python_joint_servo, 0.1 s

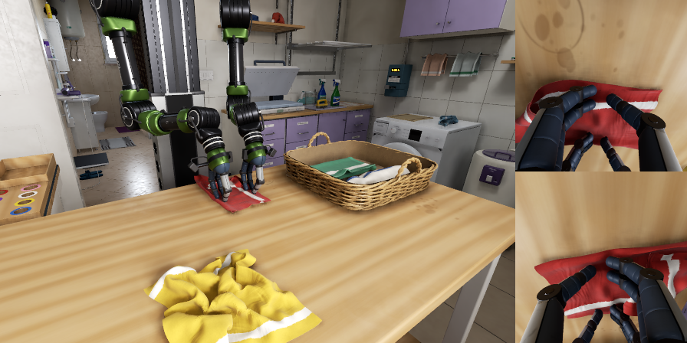R joints -21 1 99 -11 -62 -155, 508 -61 898, -2 9 -100, -100 0 2, 14, tips 0 -16 145, 12 15 147, -12 15 147. L joints -24 2 98 -12 -63 -153, 507 44 898, -3 -9 -100, 100 0 -3, 14, tips 0 16 145, 12 -15 147, -12 -15 147. Torso joints 733. Base. Camera 1190 -361 1263, -79 49 -36, 53 85 0
right.servo_j([-0.372, 0.014, 1.732, -0.192, -1.090, -2.702])
right.gripper.move(0.014)
right.move_thumb(0.000, -0.016, 0.145)
right.move_index(0.012, 0.015, 0.147)
right.move_middle(-0.012, 0.015, 0.147)
left.servo_j([-0.411, 0.030, 1.714, -0.211, -1.096, -2.664])
left.gripper.move(0.014)
left.move_thumb(0.000, 0.016, 0.145)
left.move_index(0.012, -0.015, 0.147)
left.move_middle(-0.012, -0.015, 0.147)
torso.move(0.733)
base.move(0.000, 0.000, 0.000)

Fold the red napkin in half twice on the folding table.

right.servo_j([-0.371, 0.015, 1.724, -0.192, -1.084, -2.701])
right.move_index(0.012, 0.014, 0.147)
left.servo_j([-0.411, 0.030, 1.709, -0.211, -1.092, -2.663])
